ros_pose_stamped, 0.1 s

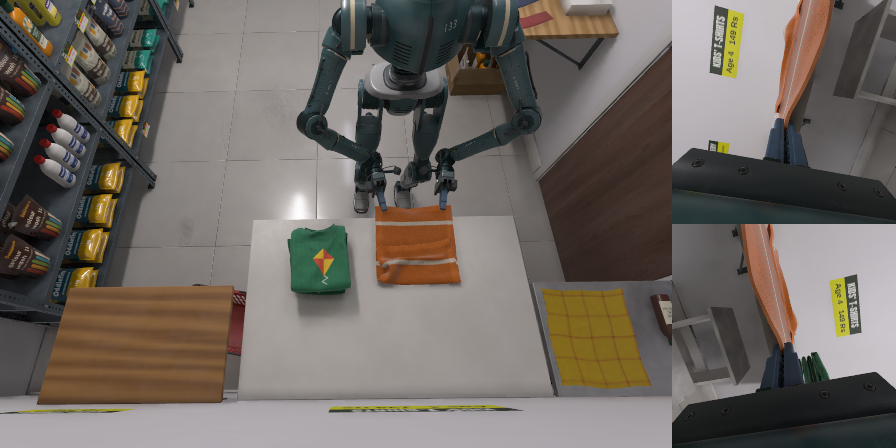R 466 -101 5, 98 17 -4, 3 1 100, 3. L 467 112 8, 99 -17 -4, -4 1 -100, 3. Base. Camera 1036 -258 1182, -40 -1 -92, 1 100 -2
right_pose: {position: {x: 0.4665, y: -0.1008, z: 0.0052}, orientation: {x: 0.461, y: 0.552, z: 0.531, w: 0.447}}
right_gripper: {position: 0.0033}
left_pose: {position: {x: 0.4672, y: 0.1120, z: 0.0081}, orientation: {x: -0.464, y: 0.550, z: -0.530, w: 0.448}}
left_gripper: {position: 0.0033}
base: {forward: 0.0000, left: 0.0000, turn_left: 0.000}

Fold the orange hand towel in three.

right_pose: {position: {x: 0.4495, y: -0.1005, z: 0.0088}, orientation: {x: 0.474, y: 0.567, z: 0.516, w: 0.434}}
right_gripper: {position: 0.0040}
left_pose: {position: {x: 0.4498, y: 0.1115, z: 0.0119}, orientation: {x: -0.477, y: 0.568, z: -0.512, w: 0.434}}
left_gripper: {position: 0.0044}
base: {forward: 0.0002, left: 0.0000, turn_left: 0.000}
